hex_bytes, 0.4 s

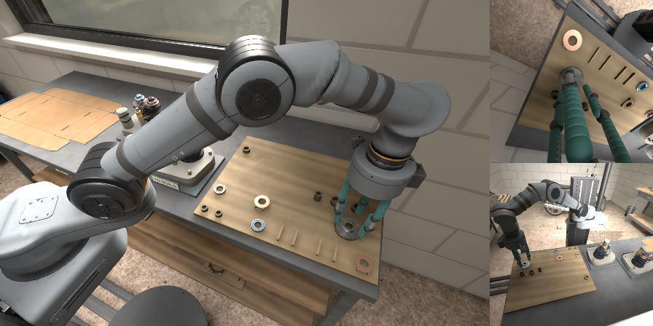R 231 497 304, 0 100 0, -66 0 -75, 53. Base. Camera 557, -3 70 71, 100 4 0

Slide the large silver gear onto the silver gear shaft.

7F680A8F2800800800AE1800800800
